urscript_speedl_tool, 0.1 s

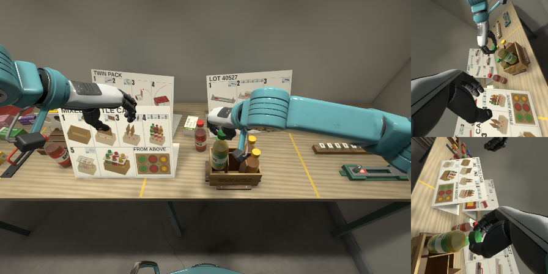R 52 373 354, 15 94 30, -76 -8 65, 23, tips 15 27 124, 24 65 126, 6 64 125. L -217 279 306, -16 94 30, -79 6 -61, 42, tips 15 -18 124, 24 -75 125, 7 -76 125. Base. Head 0 48. Camera 649, 0 74 67, 100 0 0

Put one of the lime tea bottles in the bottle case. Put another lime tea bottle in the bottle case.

speedl(in_tool([0.034, 0.001, 0.105, 0.00, 0.00, 0.00]), a=5) # right
rq_move(234) # right
set_thumb([0.000, 0.000, 0.000]) # right
set_index([0.000, 0.000, 0.000]) # right
set_middle([0.000, 0.000, 0.000]) # right
speedl(in_tool([0.000, 0.000, 0.000, 0.00, 0.00, 0.00]), a=5) # left
rq_move(143) # left
set_thumb([0.000, 0.000, 0.000]) # left
set_index([0.000, 0.000, 0.000]) # left
set_middle([0.000, 0.000, 0.000]) # left
set_base([0.000, 0.000, 0.00])
set_head([0.00, 0.00])
